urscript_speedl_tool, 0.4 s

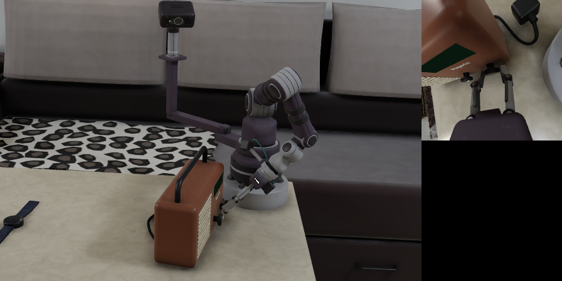R 71 620 1253, -70 71 -5, 24 30 92, 31. Camera 667, 1 35 94, 100 -4 0

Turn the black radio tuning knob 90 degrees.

speedl(in_tool([0.000, 0.000, 0.000, 0.00, 0.00, 0.00]), a=5)
rq_move(138)
